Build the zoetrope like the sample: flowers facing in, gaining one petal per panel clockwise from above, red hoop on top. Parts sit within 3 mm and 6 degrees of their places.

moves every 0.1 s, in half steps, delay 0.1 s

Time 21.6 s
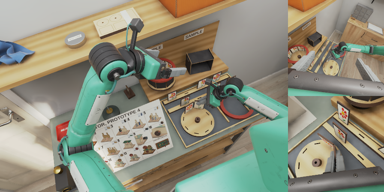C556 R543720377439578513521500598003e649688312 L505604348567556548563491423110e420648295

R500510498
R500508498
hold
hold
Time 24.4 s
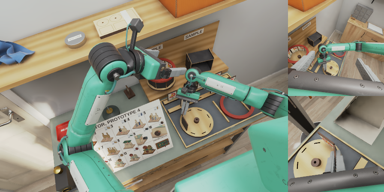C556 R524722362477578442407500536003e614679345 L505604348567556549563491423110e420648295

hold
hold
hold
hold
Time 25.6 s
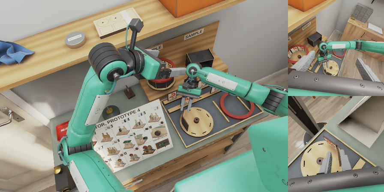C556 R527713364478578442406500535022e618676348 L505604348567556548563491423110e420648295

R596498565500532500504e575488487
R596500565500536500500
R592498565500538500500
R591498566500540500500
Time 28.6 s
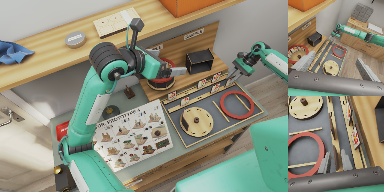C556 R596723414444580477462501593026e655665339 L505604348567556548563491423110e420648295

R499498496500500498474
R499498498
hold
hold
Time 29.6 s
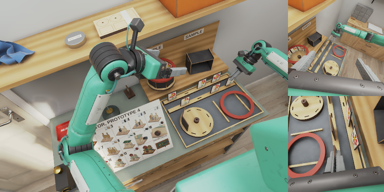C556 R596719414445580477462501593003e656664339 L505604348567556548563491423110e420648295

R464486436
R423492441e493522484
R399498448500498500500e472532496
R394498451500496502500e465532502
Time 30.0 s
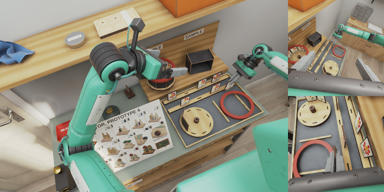C556 R589716402445580477462500593003e662665333 L506604348567556549563491423110e420648295

R396496453e462530505
R396496451e457530506
R396496451500498500500e453530508
R394496451e446530510
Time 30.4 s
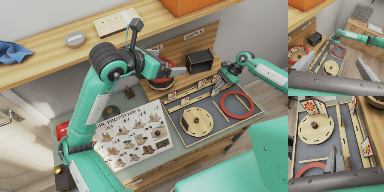C556 R566716393445580476461500592003e655671333 L505604348567556548563491423110e420648295

R396496453500498502500e442530509
R396498451500498502500
R406500453
R420502455502498500500
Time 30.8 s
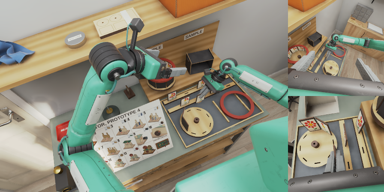C556 R544716383444579475459500591003e643677335 L505604348567556548563491423110e420648295

R447510461
R471516467
R490510479
hold
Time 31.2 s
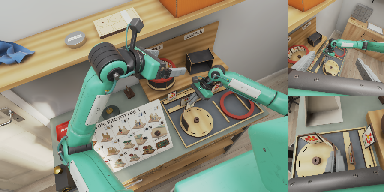C556 R532718375444579475458500591003e637681334 L505604348567556548563491423110e420648295

R502500499
R500500498
hold
hold
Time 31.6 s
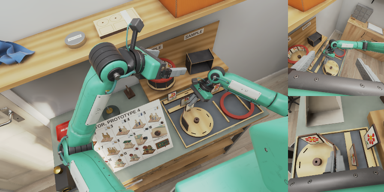C556 R531719374444579475458500591003e637681334 L505604348567556548563491423110e420648295

hold
R502498499
hold
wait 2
R499500498
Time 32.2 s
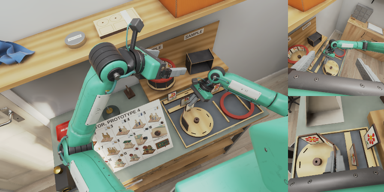C556 R532719374444579475458500591003e637681334 L505604348567556548563491423110e420648295

R497502495500500498500
R497504495499500496500
R499506498
R499508498500500500500
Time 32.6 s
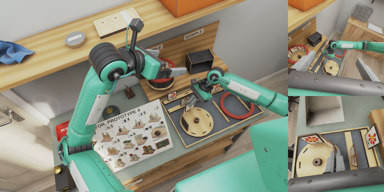C556 R531720373446580474458501591003e636682334 L505604348567556548563491423110e420648295

R500508498
R500498498500500500500
hold
hold
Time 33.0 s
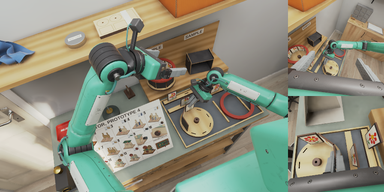C556 R531720373446580474458501591003e636682334 L505604348567556549563491423110e420648295

hold
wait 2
R500494498
R500490498
R500490498
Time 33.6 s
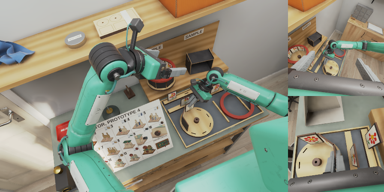C556 R531720373446580474458501591003e636681334 L505604348567556548563491423110e420648295

hold
hold
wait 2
R499502498
R499504498
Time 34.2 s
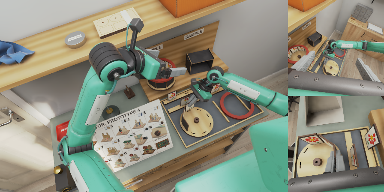C556 R531719373446580474458501591003e636681335 L505604348567556548563491423110e420648295

R499508496
R501508496
R500510498
R500510498
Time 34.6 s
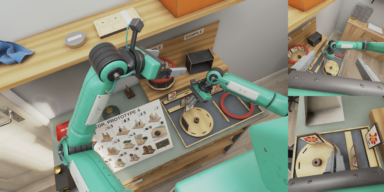C556 R531721373446580474458501591003e636682334 L505604348567556548563491423110e420648295

R500510498
R500506498
hold
hold
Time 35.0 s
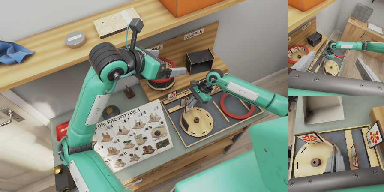C556 R531723373446580474458501591003e636682334 L505604348567556548563491423110e420648295

R500498498502500500519
hold
R500498498500500500500
hold
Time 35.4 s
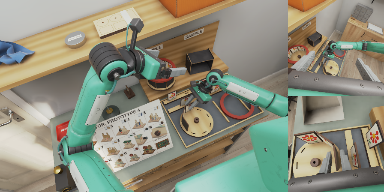C556 R531723373446580475458500591022e636682334 L505604348567556548563491423110e420648295

R500496498
R500468498
R500438502500500500504
R490438526502504500500
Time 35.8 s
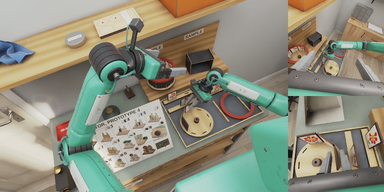C556 R531719373446580474458501591022e636682334 L505604348567556548563491423110e420648295

R482462551501506502500
R478482559500506502500
R483492547
R488496524500502500500
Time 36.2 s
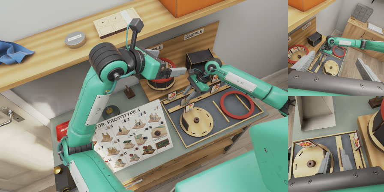C556 R527712384444580477462500592026e632678340 L505604348567556548563491423110e420648295

hold
R500498498
Re493506496
hold
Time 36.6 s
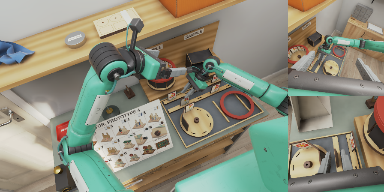C556 R527712386444580477462500593026e630678342 L505604348567556549563491423110e420648295

hold
R499522494
R498544489500500498500
R498554489
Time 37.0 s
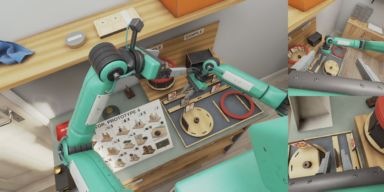C556 R527715385444580477462500593026e629679341 L505604348567556548563491423110e420648295

R499544496500500498500
R500528498
R502512499
hold
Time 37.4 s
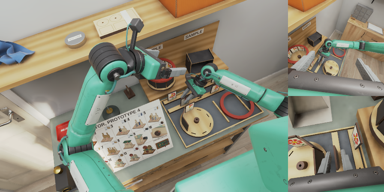C556 R526723385445580477462501593026e628681339 L505604348567556548563491423110e420648295

R500498498
R500496498502500500474
hold
R500498498
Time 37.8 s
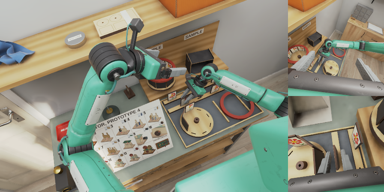C556 R527723385445580478462500593016e628681339 L505604348567556548563491423110e420648295

hold
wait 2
R500478498
R502458499500502500500
R512450494500508500500
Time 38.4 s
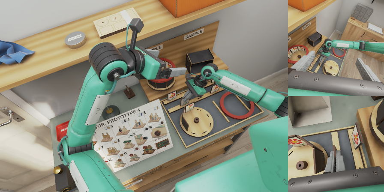C556 R526722385445580478462500593003e629681339 L505604348567556548563491423110e420648295

R521456490500514500500
R529472488500524500500
R533490489498534500500e541510464
R535498490498538501500e541514456
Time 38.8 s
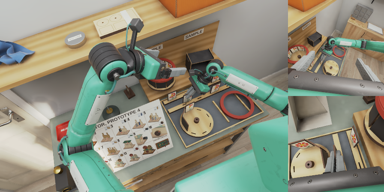C556 R530713384443581484472500596003e635679338 L505604348567556548563491423110e420648295

R535500490500538500500
R535500490500540500500
R535500490500540500500
R535500490500538500500
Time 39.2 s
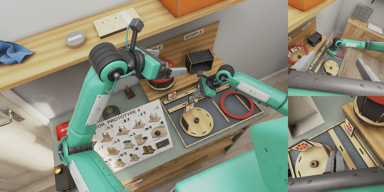C556 R537713382440580500500500600003e645681328 L505604348567556548563491423110e420648295

R535500490502538500500
R534506485502536500500
R531514483500530500500
R515524481500518500500
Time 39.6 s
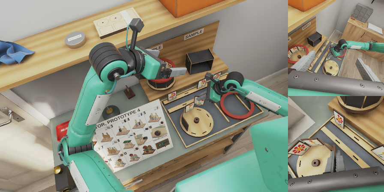C556 R545714379442579517527500596003e652683319 L505604348567556548563491423110e420648295

R500528482500508500500
R495520486
R497506495
hold
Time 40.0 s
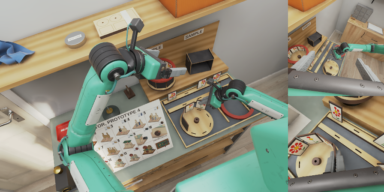C556 R546719376443579521535500594003e654685313 L505604348567556548563491423110e420648295

hold
hold
R495498495500498498500
R491500494500496498500
R493506496
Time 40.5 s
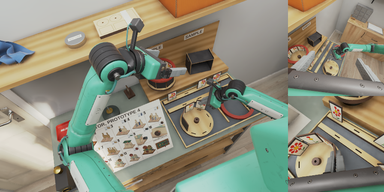C556 R546719376443580521535500594003e653685313 L505604348567556548563491423110e420648295

R497510497
R500510498
R500510498
R500510498
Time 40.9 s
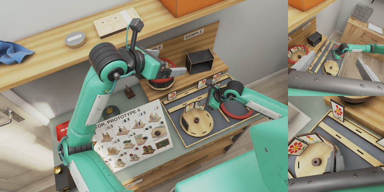C556 R545721376443580520534500594003e652685313 L505604348567556548563491423110e420648295

R500508498
hold
hold
R490498500500484500500
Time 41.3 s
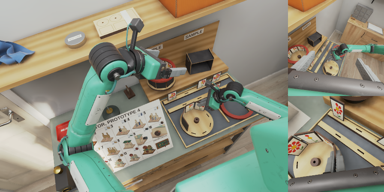C556 R545722376443580521534500594003e652686313 L505604348567556549563491423110e420648295

R478496499500468500500
R471496499502462500500e479492544
R472494498502460500500e476492542
R472494496500460500500
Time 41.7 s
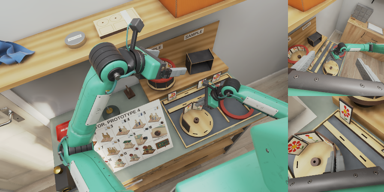C556 R541722376441580510516500599003e650684319 L505604348567556548563491423110e420648295

R473494494500458500500
R474494490501458502500
R476494490501460502500
R476496488500460500500
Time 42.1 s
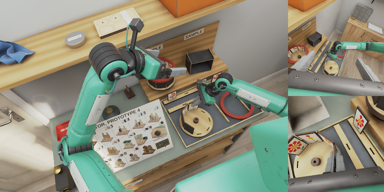C556 R536722375440580492486500599003e645682328 L505604348567556549563491423110e420648295

R476496486500460500500
R477496484502460500500
R477496482502460500500
R478496480502460500500
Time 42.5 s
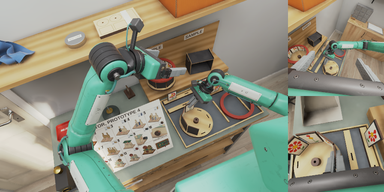C556 R531722373445580475459500591003e638680335 L505604348567556549563491423110e420648295

R480496481500460500500
R482496479500460502500
R485496478500460502500e454498522
R485496476502460500500
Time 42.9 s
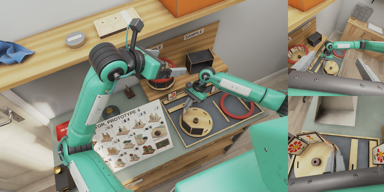C556 R527722370454580460434500575003e629679341 L505604348567556549563491423110e420648295

R487496474502460500500
R487498474500460500500
R489498475500460500500
R491498475500462500500
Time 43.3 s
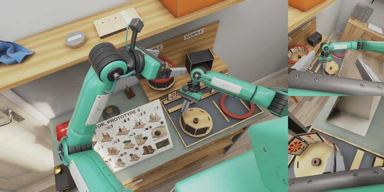C556 R524722365468580449415500553003e620678345 L505604348567556549563491423110e420648295

R495498478500468500500
R499500485502480500500
R502500492501492502519
hold
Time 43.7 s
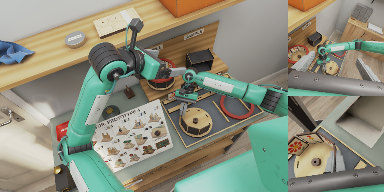C556 R522722361480580443406500533003e614676348 L505604348567556549563491423110e420648295

R500500498500500500500
hold
hold
hold
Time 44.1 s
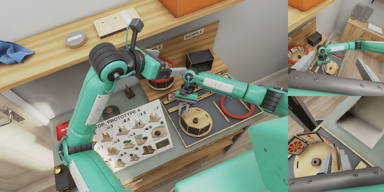C556 R522722361480580443405499532022e614676348 L505604348567556548563491423110e420648295

hold
hold
R502466499
R507440504500502500500
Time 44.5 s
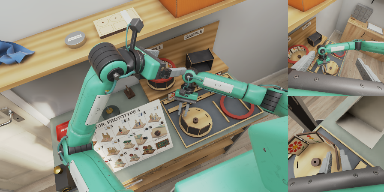C556 R522722361480580443405499532022e614676348 L505604348567556548563491423110e420648295

R523444532500510500500
R542470559500518500500e527486508
R546488568498526501500
R542496565498534501504
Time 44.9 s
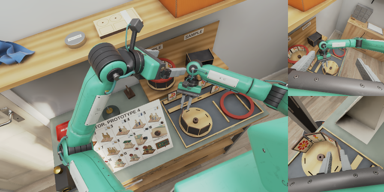C556 R526712367476580445408499539022e619673351 L505604348567556549563491423110e420648295

R539498562498536500500
R537498562500536500500
R537498560500536502500
R537500560500536502500
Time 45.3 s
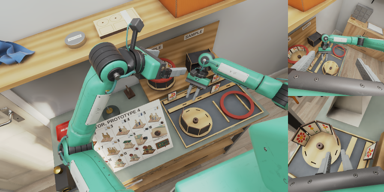C556 R535712381463579451420499560026e627671350 L505604348567556548563491423110e420648295

R539500562498536500500
R539498562498536500500
R539498562500536500500
R539498562500536500500
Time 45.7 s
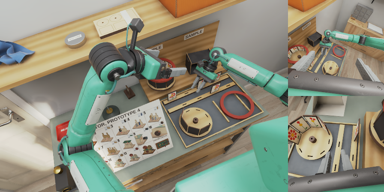C556 R543712395451578462439500579026e634670348 L505604348567556548563491423110e420648295

R539500562500532500500
R537500560500526502500
R533498551500518500500
R524498536500508500500
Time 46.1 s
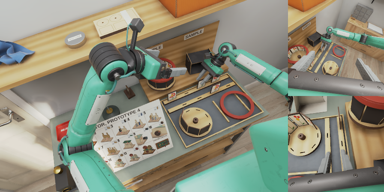C556 R552712409443578474459500591026e638668348 L505604348567556549563491423110e420648295

R512498517
R503498503
hold
hold
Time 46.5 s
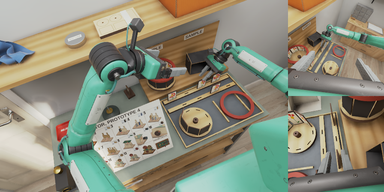C556 R555712414442578476462500593026e637667349 L505604348567556548563491423110e420648295

hold
R499520498500502498500
R498542500e478516497
R498550500500500498500
R500542502500500498500
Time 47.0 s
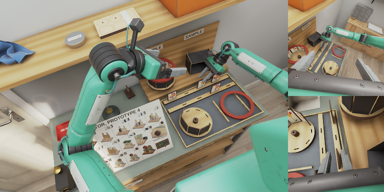C556 R555717414442578477463500593026e636668349 L505604348567556548563491423110e420648295

R500526500
R500510498
hold
hold
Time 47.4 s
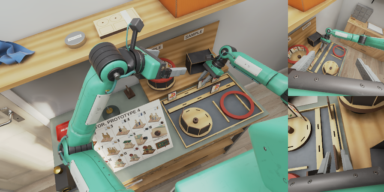C556 R555723415443579477463501593026e634670348 L505604348567556548563491423110e420648295

R500498498500500498474
hold
hold
hold
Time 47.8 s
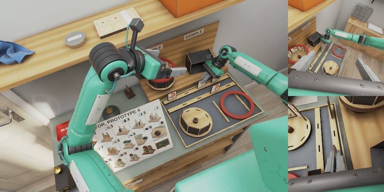C556 R555723415444579477463501593003e634670348 L505604348567556548563491423110e420648295

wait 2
R499476496
R497458493
R489460479
R473474457
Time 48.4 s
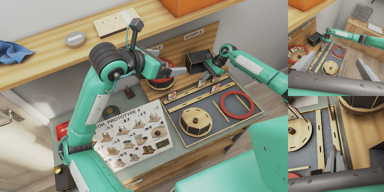C556 R555719414444579477463501593003e635669349 L505604348567556548563491423110e420648295

R460488435
R450494423500498502500
R447496418501496502500
R446498415500494502500e493526476
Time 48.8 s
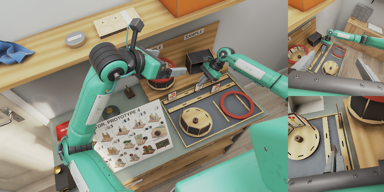C556 R547716403443579477462500593003e638671345 L505604348567556548563491423110e420648295

R448500416
R447498420500496502500
R454502426
R466508437
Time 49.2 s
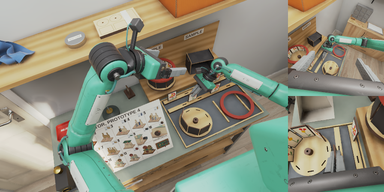C556 R536716385443578475459500591003e638676340 L505604348567556548563491423110e420648295

R479514450
R489514467
R496508483
hold
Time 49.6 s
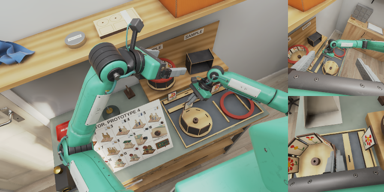C556 R530719375443578475459500591003e638679337 L505604348567556548563491423110e420648295

R500498498500498500500
hold
hold
hold
